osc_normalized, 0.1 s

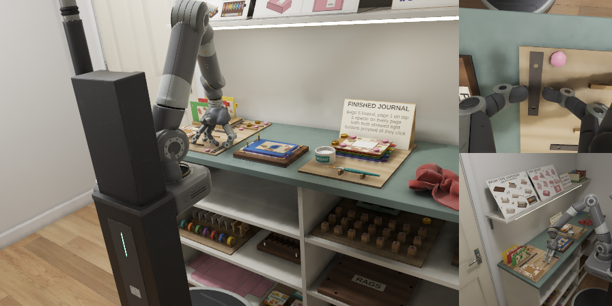R 472 135 837, 0 0 -100, 0 100 0, 20, tips 0 -23 158, 30 124 157, 0 20 160, -30 116 164. Base. Camera -722 -909 1435, 71 60 -37, 61 -79 -11

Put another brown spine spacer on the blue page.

[0.001, 0.001, -0.009, 0.000, 0.000, 0.000, 0.73, 0.000, 0.000, 0.000, 0.000, 0.000, 0.000, 0.000, 0.000, 0.000, 0.000, 0.000, 0.000, 0.000, 0.000, 0.000]
